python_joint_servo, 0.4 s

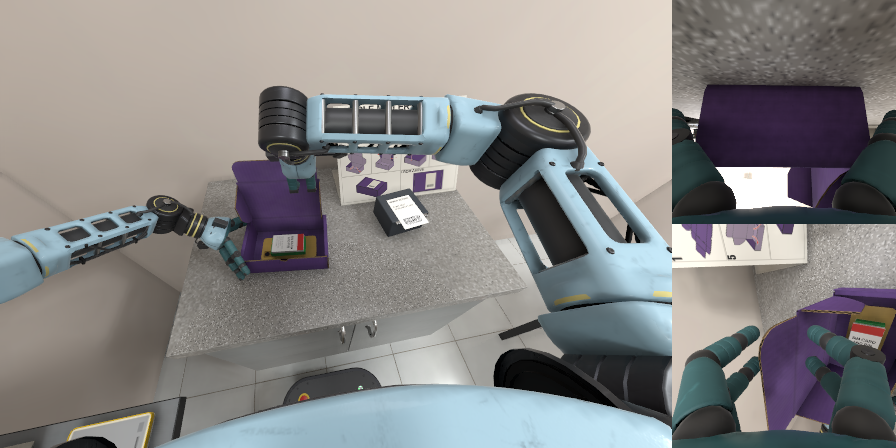R joints 99 17 -90 97 -118 89 86, 547 -6 238, 58 -7 -81, -81 8 -59, 46, tips 19 -31 131, 19 31 131, -19 32 131, -19 -31 131. L joints 82 49 -113 77 -29 55 -11, 500 156 37, -8 -76 -64, 100 -10 -1, 112, tips 19 94 113, 19 -94 113, -19 -97 111, -19 96 111. Torso joints 747. Base. Camera 128 -11 570, 60 -10 -79, -16 -99 0
right.servo_j([1.719, 0.290, -1.570, 1.695, -2.054, 1.561, 1.503])
right.gripper.move(0.046)
right.move_thumb(0.019, -0.031, 0.131)
right.move_index(0.019, 0.031, 0.131)
right.move_middle(-0.019, 0.032, 0.131)
right.move_ring(-0.019, -0.031, 0.131)
left.servo_j([1.434, 0.855, -1.969, 1.339, -0.505, 0.962, -0.189])
left.gripper.move(0.112)
left.move_thumb(0.019, 0.094, 0.113)
left.move_index(0.019, -0.094, 0.113)
left.move_middle(-0.019, -0.097, 0.111)
left.move_ring(-0.019, 0.096, 0.111)
torso.move(0.747)
base.move(0.000, 0.000, 0.000)

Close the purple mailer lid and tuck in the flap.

right.servo_j([1.712, 0.085, -1.720, 1.649, -2.359, 1.543, 1.725])
right.move_thumb(0.018, -0.031, 0.132)
right.move_index(0.019, 0.030, 0.131)
right.move_middle(-0.019, 0.031, 0.131)
left.servo_j([1.419, 0.842, -1.968, 1.323, -0.503, 0.956, -0.199])
left.move_thumb(0.019, 0.095, 0.113)
left.move_middle(-0.019, -0.093, 0.114)
left.move_ring(-0.019, 0.093, 0.114)
